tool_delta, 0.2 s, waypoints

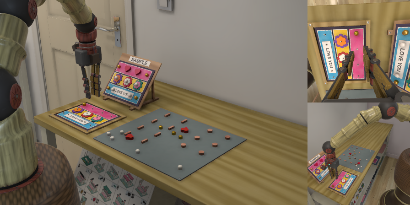R -260 643 1639, 0 100 1, 70 -1 72, 24. Base. Camera 716, -1 39 92, 100 3 0

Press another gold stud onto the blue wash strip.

R441510494500500500500 B500500500
